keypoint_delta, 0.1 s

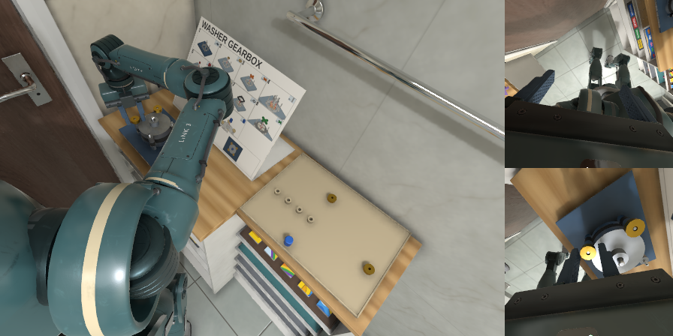R -300 592 573, 0 100 -2, 90 0 44, 32. L -593 226 286, 0 100 0, 100 0 2, 110. Base. Camera 679, 6 82 57, 100 -8 0

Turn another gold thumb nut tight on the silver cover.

R500500500517500508483500492 L500500500 B500500500
